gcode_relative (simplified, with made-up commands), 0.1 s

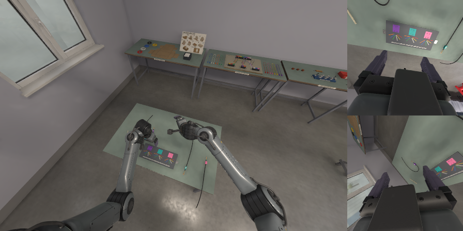R 613 123 394, 52 43 -74, -51 -54 -67, 94. L 481 290 275, 0 0 -100, 0 -100 0, 94. Base. Camera 229 24 1041, 55 19 -81, 33 -94 0

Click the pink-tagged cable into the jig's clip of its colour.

T1 G91 G1 X3.6 Y-4.6 Z0.7 A0.7 B0.3 C-2.4 S94.0
